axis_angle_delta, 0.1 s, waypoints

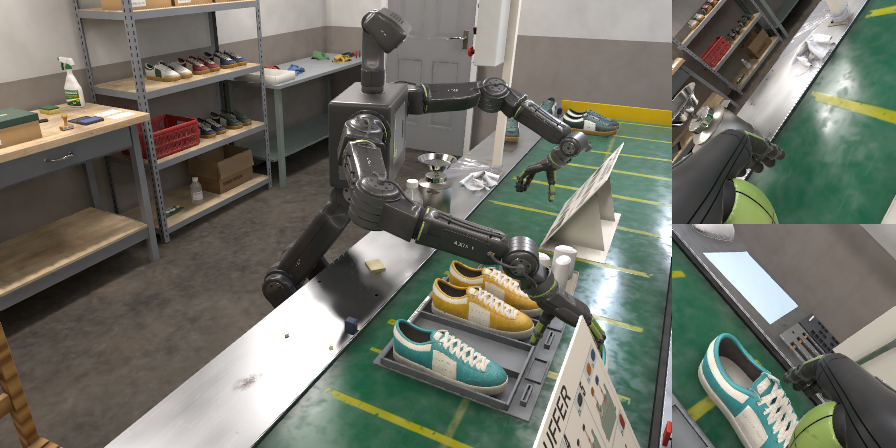R 537 -513 142, 1 2 -100, 100 4 1, 94, tips 15 -8 124, 21 102 126, 4 102 125, -13 102 122, -28 101 104. L 517 305 143, -3 -2 -100, 76 -65 -1, 94, tips 15 7 124, 21 -101 126, 4 -101 125, -13 -102 121, -28 -99 105. Base. Camera 356 -1493 837, -26 87 -43, 96 28 -1

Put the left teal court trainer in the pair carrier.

right position: 1.5 -0.1 0.1; rotation: 0.00 -0.02 -1.00 5.3; gripper: 9.5; thumb: 0.0 -0.1 0.0; index: 0.0 0.0 0.0; middle: 0.0 0.1 0.0; ring: 0.0 0.0 0.0; little: 0.0 0.0 0.0
left position: 0.0 0.0 0.0; rotation: -0.97 0.17 0.18 0.9; gripper: 9.4; thumb: 0.0 0.1 0.0; index: 0.0 0.0 0.0; middle: 0.0 -0.1 0.0; ring: 0.0 0.0 0.1
base: 0.0 0.0 0.0
